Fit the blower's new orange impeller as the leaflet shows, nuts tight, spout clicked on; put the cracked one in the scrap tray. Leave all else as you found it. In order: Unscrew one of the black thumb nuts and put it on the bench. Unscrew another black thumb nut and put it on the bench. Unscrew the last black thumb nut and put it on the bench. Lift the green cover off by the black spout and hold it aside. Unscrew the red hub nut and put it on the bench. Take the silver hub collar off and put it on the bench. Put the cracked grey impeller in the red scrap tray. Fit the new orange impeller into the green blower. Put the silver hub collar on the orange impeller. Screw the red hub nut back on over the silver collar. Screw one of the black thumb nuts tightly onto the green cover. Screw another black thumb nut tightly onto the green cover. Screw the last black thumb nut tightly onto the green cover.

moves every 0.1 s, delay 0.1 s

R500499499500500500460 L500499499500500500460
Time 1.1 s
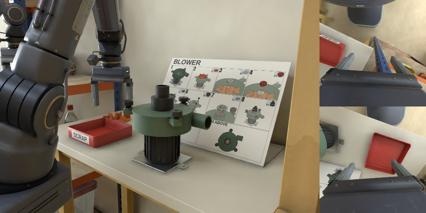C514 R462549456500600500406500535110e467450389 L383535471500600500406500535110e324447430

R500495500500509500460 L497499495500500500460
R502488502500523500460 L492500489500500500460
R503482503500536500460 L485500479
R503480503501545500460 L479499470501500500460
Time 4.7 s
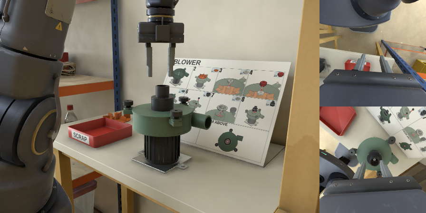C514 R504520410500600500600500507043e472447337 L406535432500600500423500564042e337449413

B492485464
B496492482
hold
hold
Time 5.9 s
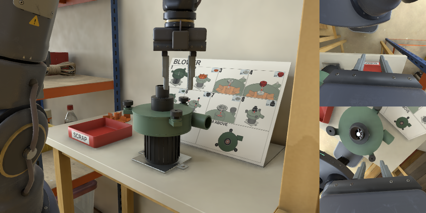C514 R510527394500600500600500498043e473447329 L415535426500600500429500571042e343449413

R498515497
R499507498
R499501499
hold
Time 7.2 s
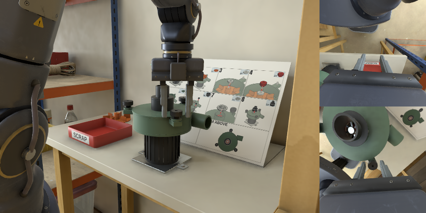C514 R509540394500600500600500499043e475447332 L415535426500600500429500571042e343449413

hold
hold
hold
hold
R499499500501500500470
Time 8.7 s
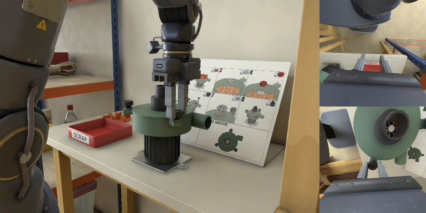C514 R509540394500600500556500583027e477448330 L415535426500600500429500571042e343449413

R499499499500445500500
R499499499500444500500
R499499499500445500500
R499499499500444500500
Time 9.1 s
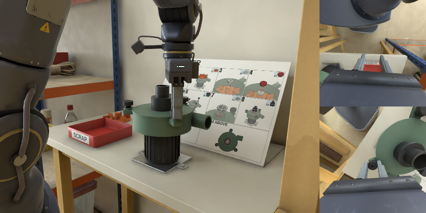C514 R509540394500600500476500597027e479449329 L415535426500600500429500571042e342449413

R499499499500444500500
R499499499500445500500
R499499499500445500500
R499499499500444500500
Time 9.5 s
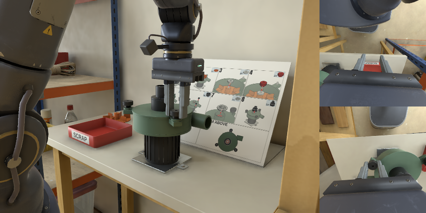C514 R509540394500600500411500546027e481450328 L415535426500600500429500571042e342449413

R499499499500445500500
R499499499500445500500
R499499499500443500500
R500499498500443500500
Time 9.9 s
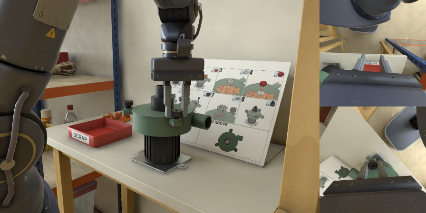C514 R509540394500600500406500465027e483451327 L415535426500600500429500571042e342449413

R500499499500444500500
R500499499500444500500
R500499499500444500500
R500499499500445500500
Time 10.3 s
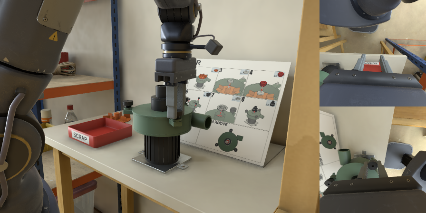C514 R509540394500600500465500406027e485452325 L415535426500600500429500571042e343449413

R500499499500445500500
R500499499500445500500
R500499499500444500500
R500499499500448500510
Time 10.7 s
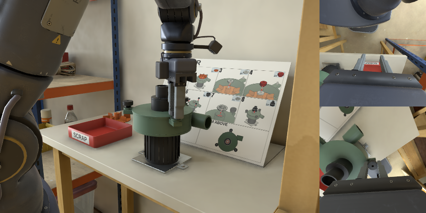C514 R509540394500600500547500412027e487453324 L415535426500600500429500571042e343449413

R500499499500468500500
R500499499500489500500
hold
hold
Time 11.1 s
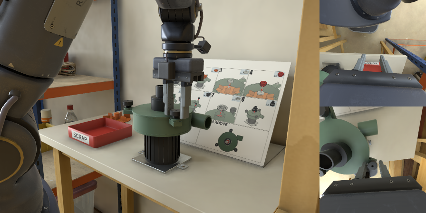C514 R509540394500600500570500429037e488454323 L415535426500600500429500571042e343449413

hold
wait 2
R499500500500524499500
R499500500500547499500
R499499500500556500500
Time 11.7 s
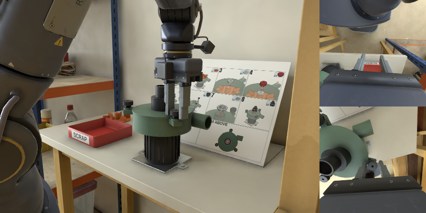C514 R509540394500600500541500409037e487453324 L415535426500600500429500571042e343449413

R499499499501555500500
R499499499501556500500
R499499499500556500500
R500499499500556500500
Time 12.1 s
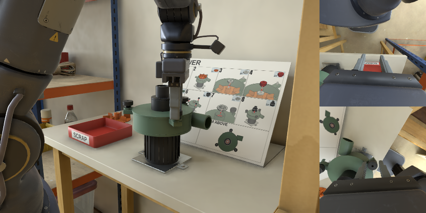C514 R509540394500600500459500409037e485452325 L415535426500600500429500571042e343449413

R499499499500555500500
R499499499500556500500
R499500500500555500500
R499500500500556500500
